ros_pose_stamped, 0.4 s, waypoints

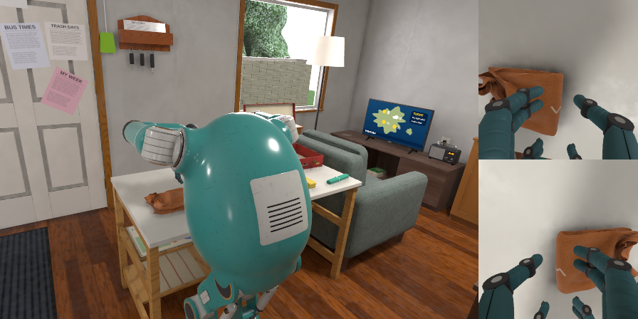R 366 -27 78, 6 12 -99, 0 99 12, 47, tips 0 -32 145, 12 31 146, -12 31 147. L 480 -27 77, -6 13 -99, 0 -99 -13, 46, tips 0 32 145, 12 -31 146, -12 -31 147. Base. Camera -748 536 684, 77 -54 -34, -56 -83 6
right_pose: {position: {x: 0.3656, y: -0.0266, z: 0.0784}, orientation: {x: 0.002, y: 0.998, z: 0.059, w: 0.032}}
right_gripper: {position: 0.0466}
right_thumb: {thumb_x: 0.0000, thumb_y: -0.0325, thumb_z: 0.1455}
right_index: {index_x: 0.0115, index_y: 0.0312, index_z: 0.1464}
right_middle: {middle_x: -0.0115, middle_y: 0.0311, middle_z: 0.1465}
left_pose: {position: {x: 0.4797, y: -0.0270, z: 0.0770}, orientation: {x: -0.998, y: -0.003, z: 0.031, w: 0.063}}
left_gripper: {position: 0.0459}
left_thumb: {thumb_x: 0.0000, thumb_y: 0.0322, thumb_z: 0.1453}
left_index: {index_x: 0.0115, index_y: -0.0307, index_z: 0.1463}
left_middle: {middle_x: -0.0115, middle_y: -0.0308, middle_z: 0.1465}
base: {forward: 0.0000, left: 0.0000, turn_left: 0.000}

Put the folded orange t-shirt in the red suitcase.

right_pose: {position: {x: 0.3657, y: -0.0236, z: 0.0690}, orientation: {x: 0.002, y: 0.998, z: 0.058, w: 0.032}}
right_gripper: {position: 0.0326}
right_thumb: {thumb_x: 0.0000, thumb_y: -0.0265, thumb_z: 0.1445}
right_index: {index_x: 0.0115, index_y: 0.0272, index_z: 0.1459}
right_middle: {middle_x: -0.0115, middle_y: 0.0261, middle_z: 0.1460}
left_pose: {position: {x: 0.4792, y: -0.0238, z: 0.0677}, orientation: {x: -0.998, y: -0.003, z: 0.030, w: 0.063}}
left_gripper: {position: 0.0316}
left_thumb: {thumb_x: 0.0000, thumb_y: 0.0251, thumb_z: 0.1443}
left_index: {index_x: 0.0115, index_y: -0.0267, index_z: 0.1458}
left_middle: {middle_x: -0.0115, middle_y: -0.0258, middle_z: 0.1460}
